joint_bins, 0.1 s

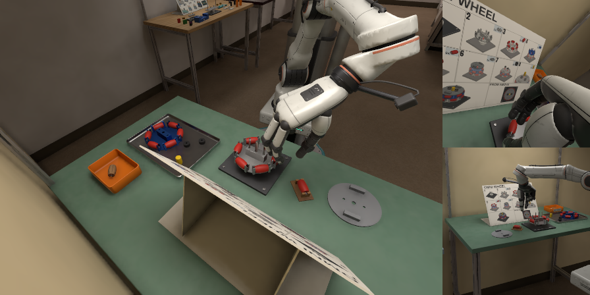R joints -29 19 75 -70 97 56, 663 170 148, 3 -4 -100, 62 -79 5, 35, tips 21 38 177, 34 95 178, 9 95 178, -14 57 94, -30 55 85. Torso joints 299. Camera 1068 231 555, -59 -40 -71, -52 85 -5

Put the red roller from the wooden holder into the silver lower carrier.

124 132 129 130 126 135 67 128 128 128 128 128 128 128 128 128 128 128 128 128 128 128 128
